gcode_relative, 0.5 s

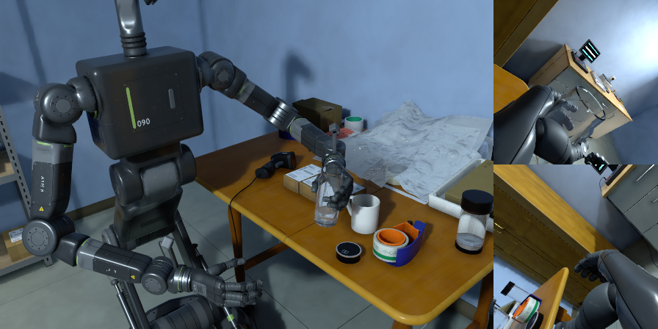R 426 24 72, 21 98 -5, 98 -21 0, 81, tips 15 -1 124, 21 95 125, 4 94 125, -13 95 122, -28 96 107. L 429 262 204, 14 -99 -9, -99 -14 7, 35, tips 15 -25 123, 21 -90 128, 4 -61 125, -12 -72 121, -28 -81 109. Camera 1086 -403 725, -75 51 -42, 58 81 -7

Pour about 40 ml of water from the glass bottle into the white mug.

T1 G91 G1 X-8.8 Y-19.2 Z-1.1 A0.0 B0.0 C0.0 S80.4
T2 G91 G1 X-45.8 Y75.0 Z1.1 A-2.2 B17.0 C8.9 S20.2
T2 M100 (ring) 0.0 1.9 0.0
